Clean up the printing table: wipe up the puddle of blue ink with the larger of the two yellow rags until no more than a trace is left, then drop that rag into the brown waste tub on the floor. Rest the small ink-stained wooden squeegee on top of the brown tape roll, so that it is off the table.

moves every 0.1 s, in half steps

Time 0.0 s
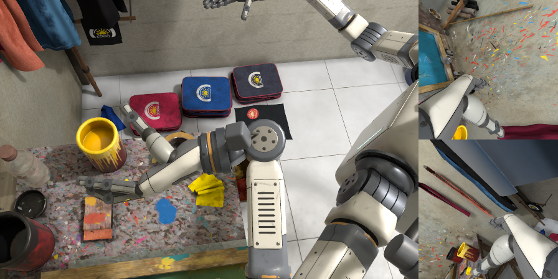C566 R519664420441509420421512559096t515488623i521606624m504606625r487607622l472604602e620679407 L469612301413503549546469583096t515512623i521394624m504394625r487393622l472396602e528620236

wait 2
Li501500500r500511501l500502501
Li502500500m501500500r500542494l502524507
Lm502500500r502564467l506554496
Lr503552448l507562468
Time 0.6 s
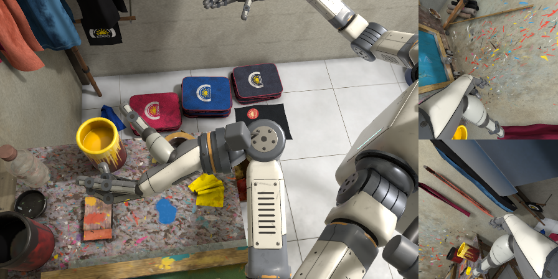C566 R519664420441509420421512559096t515488623i521606624m504606625r487607622l472604602e620679407 L469612301413503549546469583096t515512623i523395624m505394625r488436614l474422609e528620236

Li501500500r502525456l504538454
Ll502512463
Lr500500495l500500484
Lr500499495l501500494
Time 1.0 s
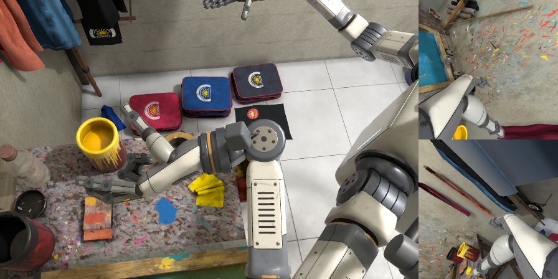C566 R519664420441509420421512559096t515488623i521606624m504606625r487607622l472604602e620679407 L469612301413503549546469583096t515512623i524395624m506394625r490461570l479461562e528620236

R500494500 L500494500r500500498l500500498
R500480500e500482500 L500480500r500500498e500480500
R500464500e500464500 L500464500r500499499e500464500
R500452500e501454502 L500452500r500499499e500454500
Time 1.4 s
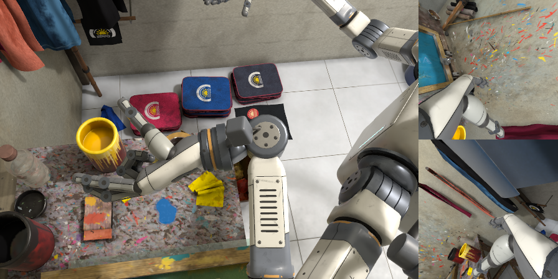C566 R519660420441509420421512559096t515488623i521606624m504606625r487607622l472604602e620675407 L469608301413503549546469583096t515512623i524395624m506394625r490460568l478461560e528616236

R500450500e501454502 L500450500r500499499e502450499
R500454500e500456500 L500454500r500500499e502454499
R500462500e499458498 L500462500e498462501
R500480500e501470496 L500480500e496478499
